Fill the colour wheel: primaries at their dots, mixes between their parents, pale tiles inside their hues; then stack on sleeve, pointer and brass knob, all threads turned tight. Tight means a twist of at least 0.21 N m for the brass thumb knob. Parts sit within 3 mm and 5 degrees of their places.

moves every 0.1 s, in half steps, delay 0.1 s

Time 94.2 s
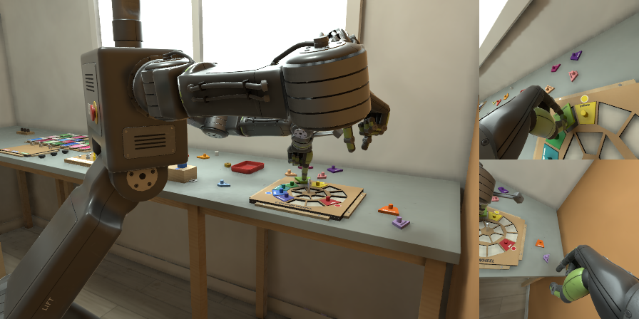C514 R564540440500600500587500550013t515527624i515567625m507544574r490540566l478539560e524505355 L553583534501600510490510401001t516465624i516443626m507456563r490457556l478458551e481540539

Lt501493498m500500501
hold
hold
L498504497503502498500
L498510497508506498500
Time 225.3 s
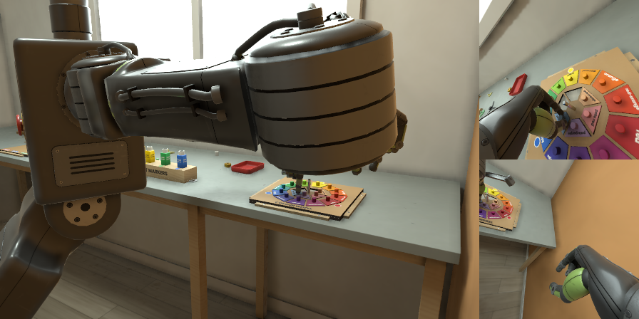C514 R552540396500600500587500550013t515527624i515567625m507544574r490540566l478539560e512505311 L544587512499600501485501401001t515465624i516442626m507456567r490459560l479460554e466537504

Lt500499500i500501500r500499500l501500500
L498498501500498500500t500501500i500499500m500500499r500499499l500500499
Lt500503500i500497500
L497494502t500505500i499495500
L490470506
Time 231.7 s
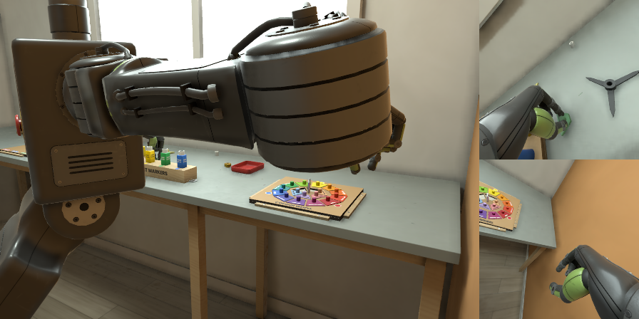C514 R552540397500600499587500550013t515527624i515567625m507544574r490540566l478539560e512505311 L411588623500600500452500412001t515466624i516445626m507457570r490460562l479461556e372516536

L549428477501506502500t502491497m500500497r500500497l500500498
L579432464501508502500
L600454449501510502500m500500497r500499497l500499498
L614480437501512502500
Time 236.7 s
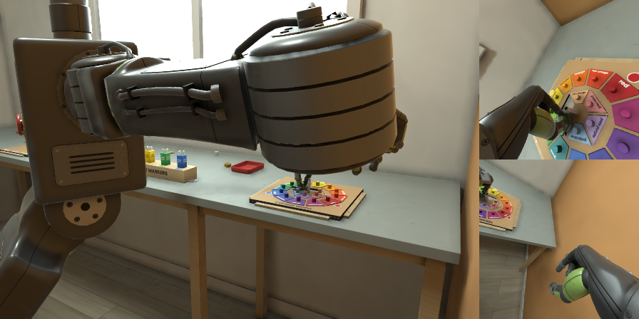C514 R552540396500600500587500550013t515527624i515567625m507544574r490540566l478539560e512505310 L549585519493599514416502446002t515467624i516445626m507455563r490458556l478459551e456536516

L499504498
L500502496
L497500499492498495500
L494502506483498491500
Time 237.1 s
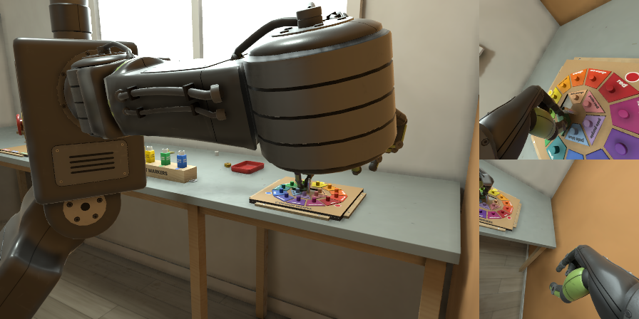C514 R552540396500600500587500550013t515527624i515567625m507544574r490540566l478539560e512505310 L550586519494599513416502446002t515467624i516445626m507455563r490458556l478459551e456537516

L493504509483500491500
L494504506489502493500
hold
hold
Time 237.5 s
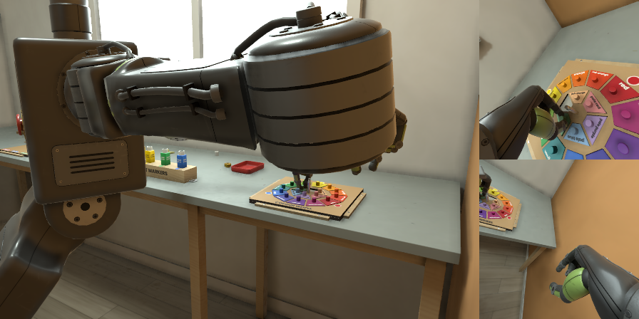C514 R552540396500600500587500550013t515527624i515567625m507544574r490540566l478539560e512505310 L549587520500600503416501446002t515467624i516445626m507455563r490458556l478459551e453539518

hold
hold
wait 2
Lt503491498r500499500
L497500499
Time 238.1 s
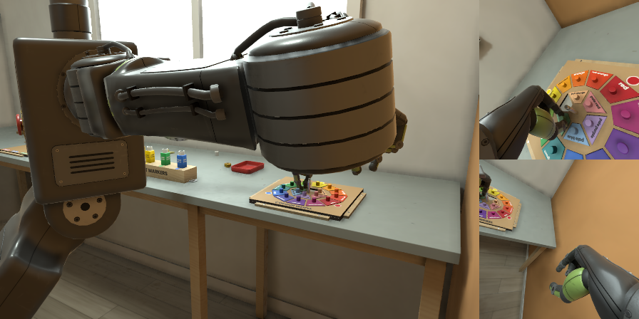C514 R552540396500600500587500550013t515527624i515567625m507544574r490540566l478539560e512505310 L549587520500600503416501446002t515467624i516445626m507455563r490458556l478459551e452539518

hold
hold
L497500499500498500500t501495499i501505499e503494501
Lt499500500i500501500
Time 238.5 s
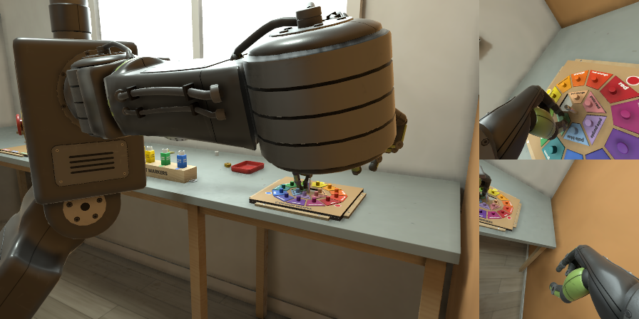C514 R552540396500600500587500550013t515527624i515567625m507544574r490540566l478539560e512505310 L549587519500600503416501446002t516467624i516445626m507455563r490457556l478459551e452539518

L498500501500498500500t500502500i500498500
L497496502t500505500i499496500
L491474505500500500500t500507500i498487500m500500502r500501502l500501501
L481448511499504498500t500504500i499491499m500499504r500500504l501503503
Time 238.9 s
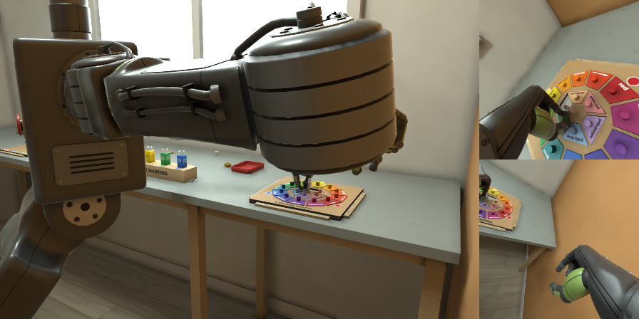C514 R552540396500600500587500550013t515527624i515567625m507544574r490540566l478539560e512505310 L549587519499600503417501445007t515470625i516442627m507455563r490457556l478459551e453538518

L460424526499506498500t500499500i500496499m500501504r500501504l501502505
L433420540498506501500t500499500i500499499m500502507r500503504
L410436556498508501500r500502504l500500502
L396462564498510501500m499499503r500502503l500500502e399480560
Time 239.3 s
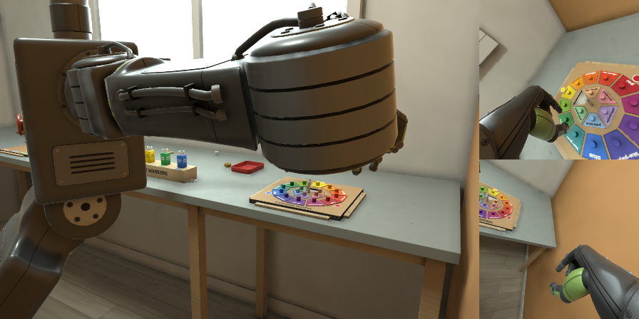C514 R552540396500600500587500550013t515527624i515567625m507544574r490540566l478539560e512505310 L539572526500600503414501448012t515472625i515434625m507456570r490460562l479461556e445534527

L389484568498510501500m499500502r500500502
L391496567497508499500m500500502r500500502l500500502
L391500567497508499500m500500502
L393498566498510501500m500500502l500500502
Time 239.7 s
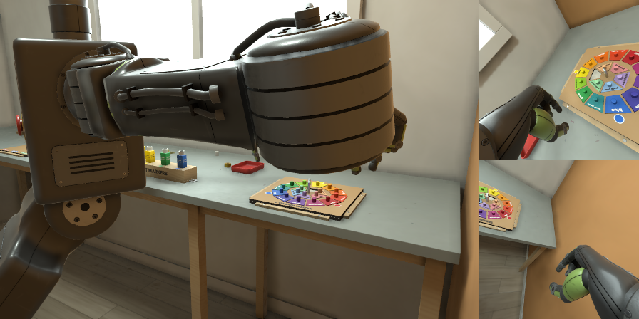C514 R552540396500600500587500550013t515527624i515567625m507544574r490540566l478539560e512505310 L516569540501600501411501454012t515472625i515433625m506457573r490460565l478461558e421531538

L397498562498510501500r500499501
L404500557498508501500
L419502548498506501500
L437506540498506501500
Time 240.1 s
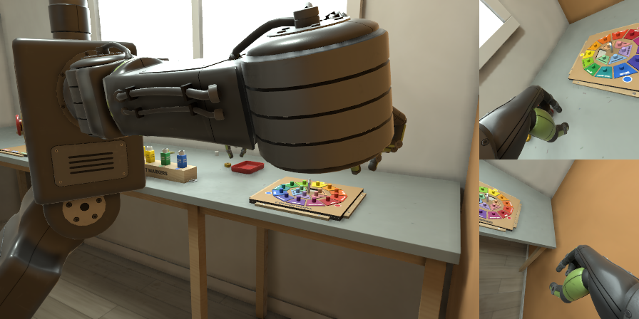C514 R552540396500600500587500550013t515527624i515567625m507544574r490540566l478539560e512505310 L494570553500600501408500460012t515472625i515433625m506457574r490460566l478461560e398526541

L455520527498504501500
L471530517
L484526508500502500500
L494514501
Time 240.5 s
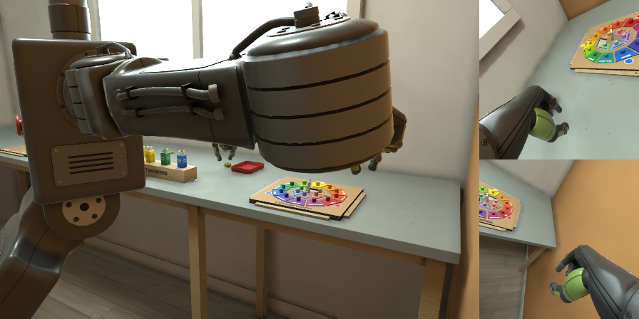C514 R552540396500600500587500550013t515527624i515567625m507544574r490540566l478539560e512505311 L486574559500600500407500462012t515472625i515433625m506457574r490460566l478461560e388523540

L499504498500500500500
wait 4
L499496498
hold
L499496498
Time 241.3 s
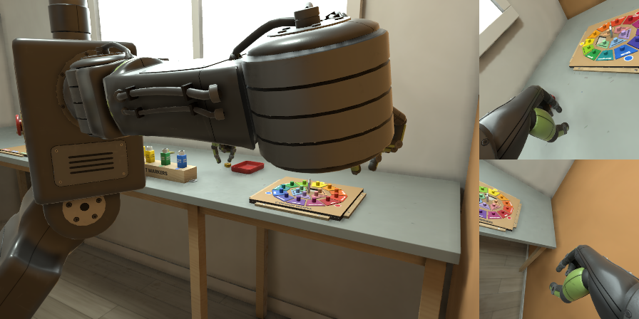C514 R552540397500600500587500550013t515527624i515567625m507544574r490540566l478539560e512505311 L486576559500600500407500463012t515472625i515433625m506457574r490460566l478461560e388523540

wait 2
B500503500
B502511500
B504522500
B506533500
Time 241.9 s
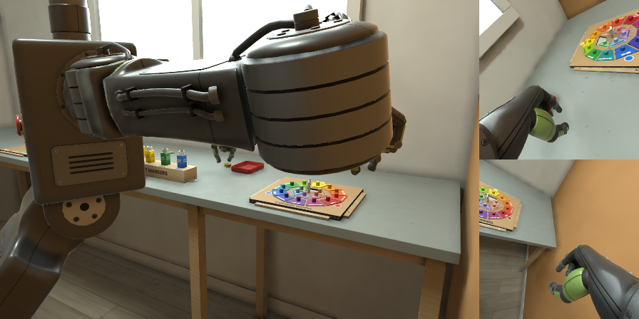C514 R552541397500600500587500550013t515527624i515567625m507544574r490540566l478539560e511505312 L485575560500600500407500463012t515472625i515433625m506457574r490460566l478461560e387523542

B507543500
B509552500
B510557500
B510560500
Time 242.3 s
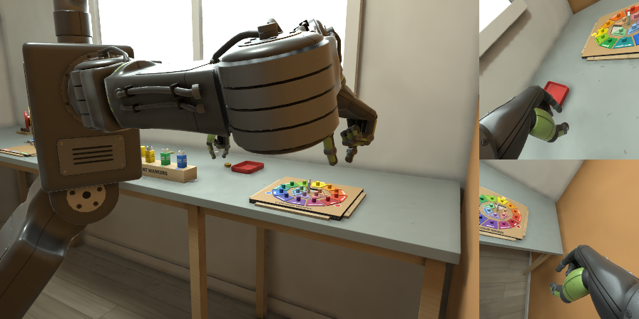C514 R545540415500600500586500550013t515527624i515567625m507544574r490540566l478539560e506505330 L479575577500600500407500463012t515472625i515433625m506457574r490460566l478461560e381523559

B510561500
B510558500
B509554501
B508547501
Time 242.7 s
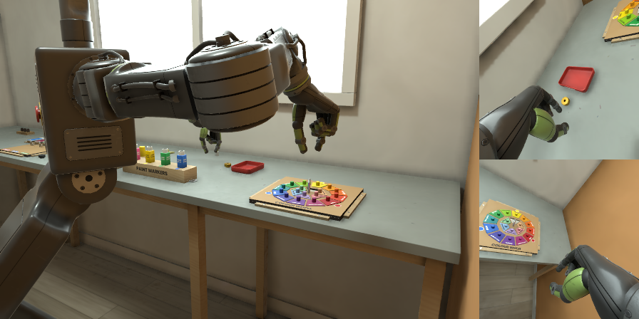C514 R536540440500600499587500550013t515527624i515567625m507544574r490540566l478539560e496505354 L470576603500600500407500463012t515472625i515433625m506457574r490460566l478461560e372523583

B507539500
B505529500
B503518500
hold
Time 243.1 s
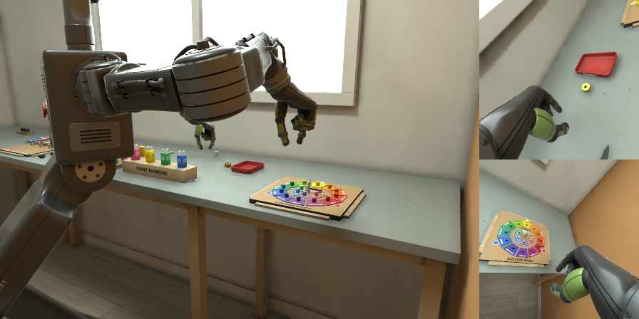C514 R530540458500600499586500550013t515527624i515567625m507544574r490540566l478539560e490505371 L463576620500600499407500463012t515472625i515433625m506457574r490460566l478461560e366523600

hold
L498496497 B500500500
L487498510
L470502532
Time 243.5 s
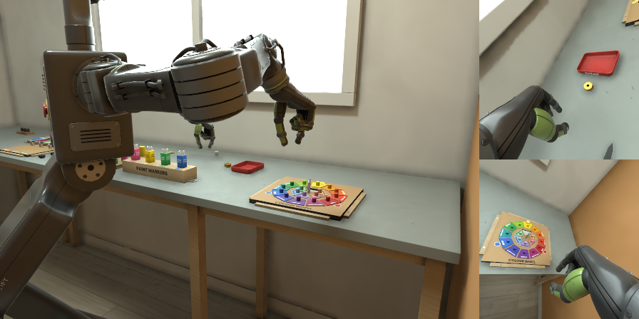C514 R530541458500600500587500550013t515527624i515567625m507544574r490540566l478539560e489505372 L463575620500600500407500463012t515472625i515433625m506457574r490460566l478461560e365523602

L446500553500502500500
L425498570500504500500
L414496582500504500500
L408498588500504500500
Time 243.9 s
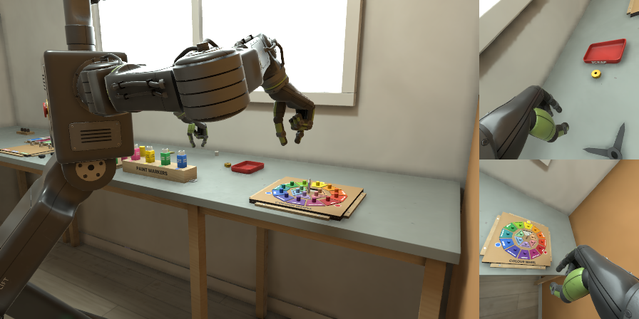C514 R530540459500600499586500550013t515527624i515567625m507544574r490540566l478539560e490505373 L452576631500600500407500464012t515472625i515433625m506457574r490460566l478461560e358519601

L405500591502506499500
L405506591502506499500
L409510589500504500500
L413514585500504500500
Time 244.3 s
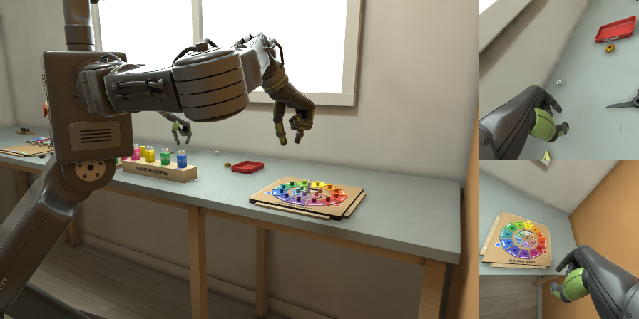C514 R530540459500600500586500550013t515527624i515567625m507544574r490540566l478539560e490505373 L432576651500600500405500467012t515472625i515433625m506457574r490460566l478461560e351515599

L425516570502506499500
L442512558
L459510541501502502500
L473506525
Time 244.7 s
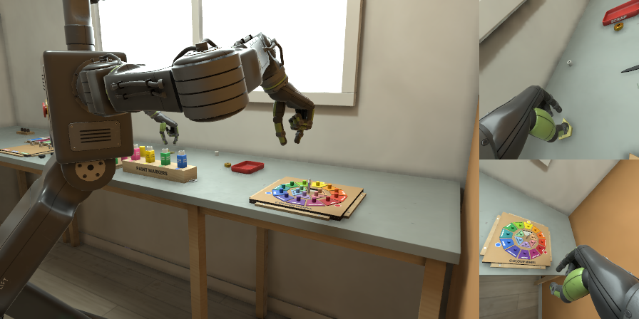C514 R529540459500600500586500550013t515527624i515567625m507544574r490540566l478539560e490505373 L416580667501600500405501470012t515472625i515433625m506457574r490460566l478461560e354518600

L484504512
L493500504
hold
hold
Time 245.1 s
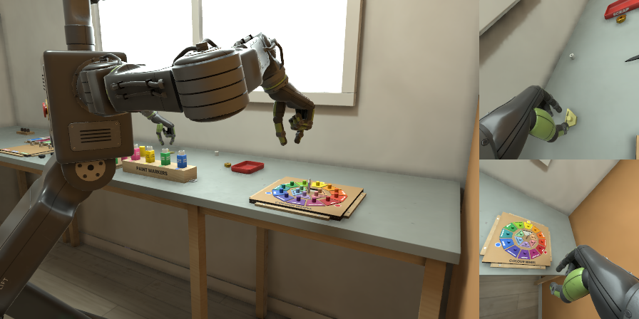C514 R530540459500600500586500550013t515527624i515567625m507544574r490540566l478539560e490505373 L412581671500600500404500470012t515472625i515433625m506457574r490460566l478461560e356520600

hold
hold
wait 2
L501506495502502499500
L503516493
